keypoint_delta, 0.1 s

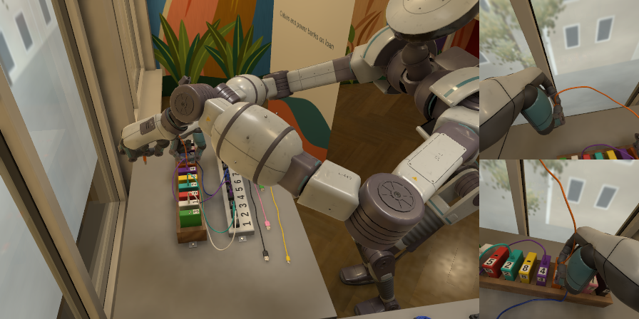R -182 781 987, -8 93 -37, -100 -8 1, 0, tips 22 48 131, 28 66 134, 9 56 78. L -249 585 762, -17 93 33, 95 6 31, 0, tips 24 -46 133, 28 -68 135, 9 -56 79. Base. Camera 880, 0 61 79, 100 0 0

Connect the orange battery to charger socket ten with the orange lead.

R498509500502500500502500500t506524487i504477484m500500501 L498502500504500501495499498t503477487i505522484m500500500 B500500500
